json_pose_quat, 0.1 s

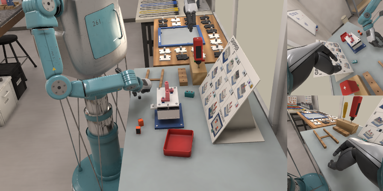R 241 44 835, -51 26 -82, 49 87 -2, 16, tips 15 25 125, 15 68 126, 7 44 74. L 411 248 1103, 0 0 -100, -57 82 0, 9, tips 15 -30 124, 15 -64 125, 6 -43 74. Base. Camera 999 -1039 1599, -48 71 -51, 85 52 -9
{"right": {"position": [0.241, 0.044, 0.835], "rotation": [0.293, -0.243, -0.922, -0.066], "gripper": 0.016, "thumb": [0.015, 0.025, 0.125], "index": [0.015, 0.068, 0.126], "middle": [0.007, 0.044, 0.074]}, "left": {"position": [0.411, 0.248, 1.103], "rotation": [0.001, 0.301, -0.954, -0.002], "gripper": 0.009, "thumb": [0.015, -0.030, 0.124], "index": [0.015, -0.064, 0.125], "middle": [0.006, -0.043, 0.074]}, "base": [0.000, 0.000, 0.000]}

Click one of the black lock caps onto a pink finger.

{"right": {"position": [0.240, 0.045, 0.838], "rotation": [0.239, -0.197, -0.950, -0.043], "index": [0.015, 0.069, 0.126]}}
